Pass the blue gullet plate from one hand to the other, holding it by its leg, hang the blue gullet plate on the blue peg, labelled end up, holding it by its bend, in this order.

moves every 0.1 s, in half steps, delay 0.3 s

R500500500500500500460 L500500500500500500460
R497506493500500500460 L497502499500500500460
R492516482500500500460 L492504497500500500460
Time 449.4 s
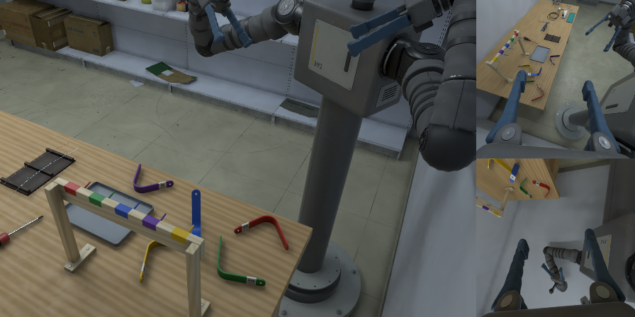C537 R503611540545558433561535571124e477646625 L567579472421559517526508596124e604602407

R480534461500496504460 L482512495502498499500e512518497
R469552437500492511460 L469520490504494498460e520528495
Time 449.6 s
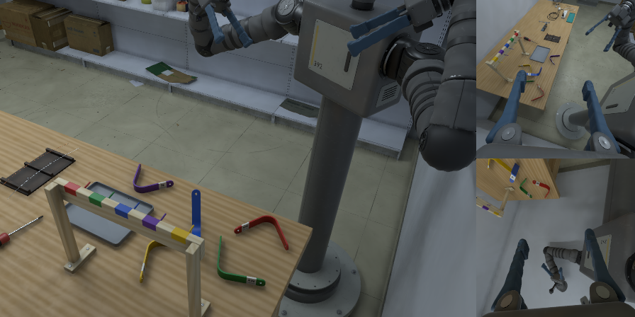C537 R503611540545558433561536571120e477646625 L567579472421559517526508596124e604602407

R459568420501488517460 L454532486509488496460e528536494
R455578411504484523472 L438542480516480493465e531542495
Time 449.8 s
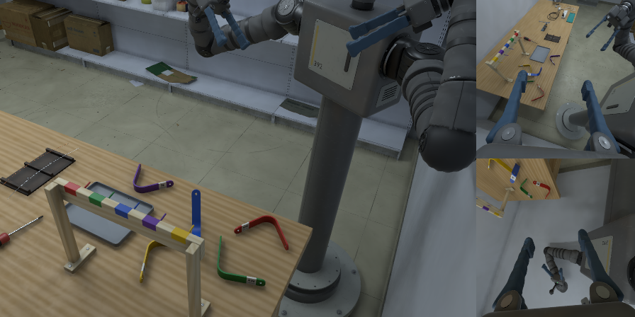C537 R501614536546559433559536572075e477647624 L565580471421559516526508596084e604604407

R453582407503484525500 L433548478522474490500e523542498
R454584404503482527500 L432550476526468488500
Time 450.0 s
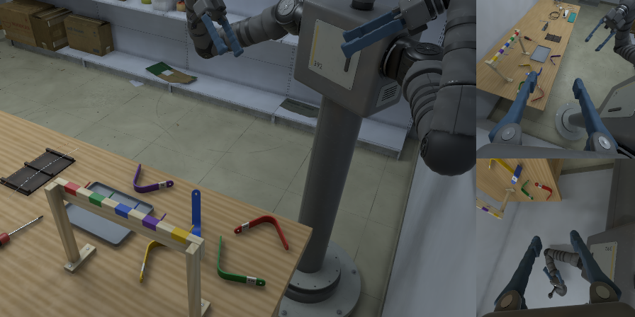C537 R499618531545561435556538574041e476647622 L562582470421560515524506597064e607606406

R454584404503482527500 L435550477526466488500
R454584404502482528500 L437550478526466488500e501526502
